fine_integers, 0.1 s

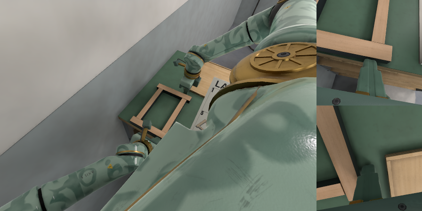R 288 -534 16, 4 1 -100, 12 -99 0, 0. L 242 -248 18, 8 -65 -75, -99 -13 0, 0. Base. Head -52 54. Camera 83 -57 604, 36 -46 -81, -78 -62 0
28784,-53365,1626,-31294,-1878,-706,0,24186,-24784,1844,19301,-16997,7214,0,0,0,0,-8992,9502

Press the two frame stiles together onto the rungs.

26604,-53448,1617,-31343,-1893,-156,0,23466,-25103,1777,19294,-16996,7190,0,10,3,3,-8987,9500
